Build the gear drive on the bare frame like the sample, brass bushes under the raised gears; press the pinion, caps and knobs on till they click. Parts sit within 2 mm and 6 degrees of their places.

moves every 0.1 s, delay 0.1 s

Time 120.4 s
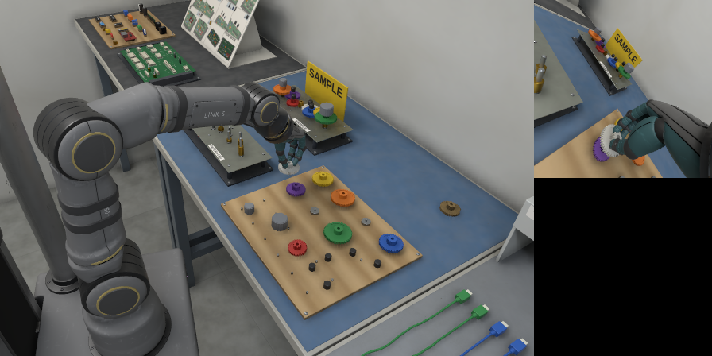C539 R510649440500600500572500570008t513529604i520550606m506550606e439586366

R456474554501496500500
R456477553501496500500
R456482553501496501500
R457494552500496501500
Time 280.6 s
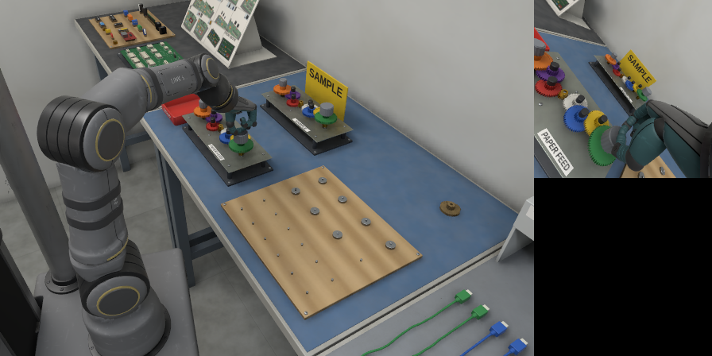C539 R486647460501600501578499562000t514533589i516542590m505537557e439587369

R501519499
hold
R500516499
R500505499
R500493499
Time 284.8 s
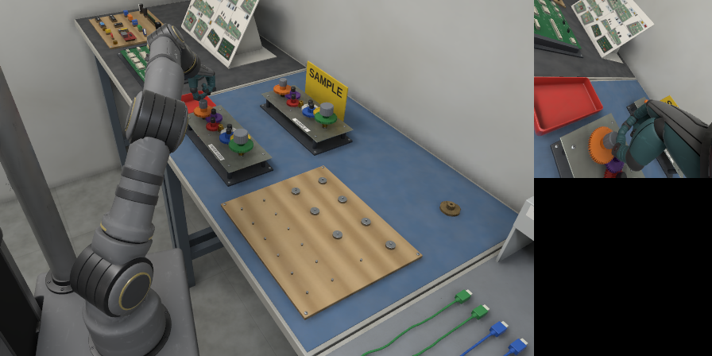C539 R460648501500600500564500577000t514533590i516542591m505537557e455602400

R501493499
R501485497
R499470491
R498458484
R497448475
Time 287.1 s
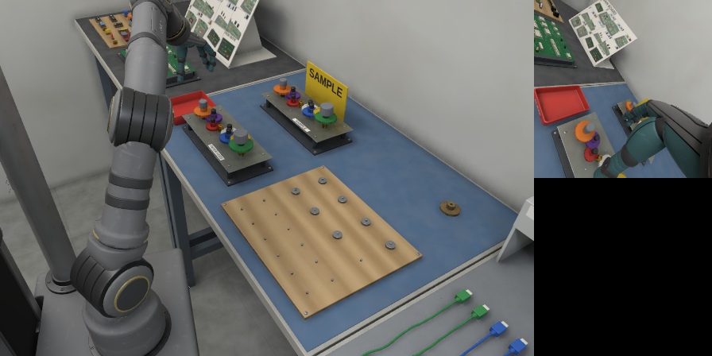C539 R458623488500600500564500577081t513491604i517586605m504582606e452595390

hold
hold
hold
hold
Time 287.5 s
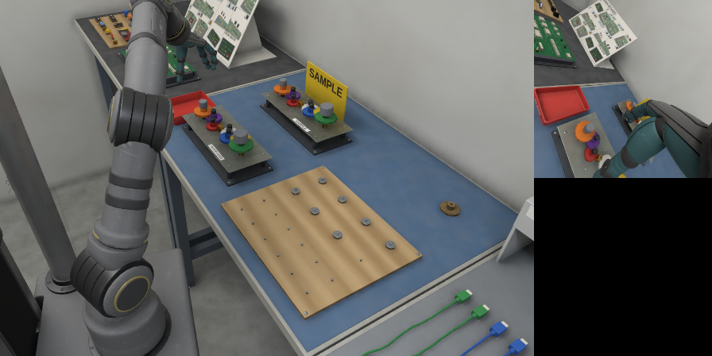C539 R458623488500600500564500577081t513490603i518586605m503589605e452595390

hold
hold
hold
hold
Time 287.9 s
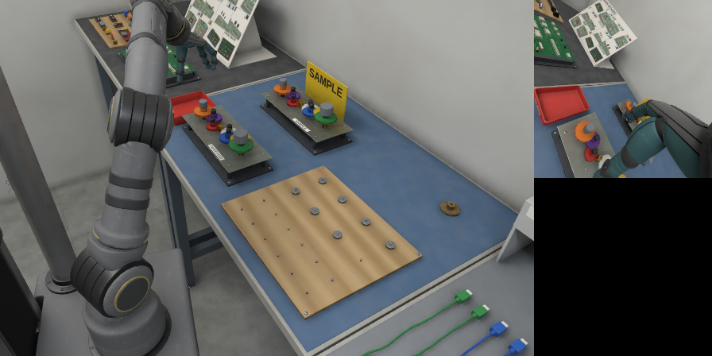C539 R458623488500600500564500577081t512490603i518586605m503590605e452595390

hold
hold
hold
hold
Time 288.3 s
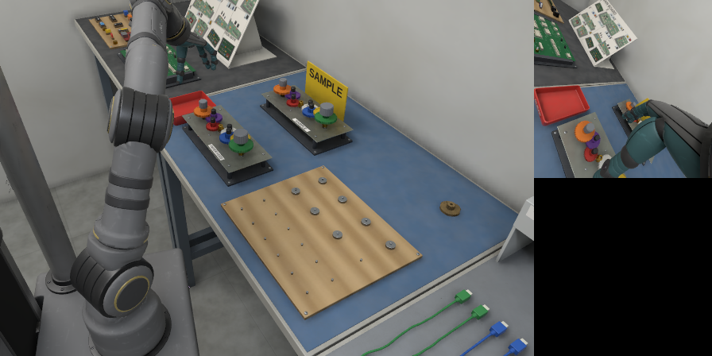C539 R458623488500600500564500577081t512490603i518586605m503590605e452595390

done
